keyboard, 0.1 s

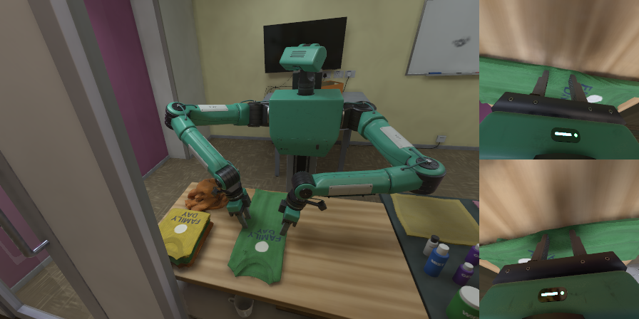R -19 639 666, 27 96 -7, 28 -1 96, 42. L 121 638 620, -27 96 8, -29 0 -96, 42. Base. Camera 1458, -3 48 88, 100 7 0

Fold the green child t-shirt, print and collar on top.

R> f1 L> f1
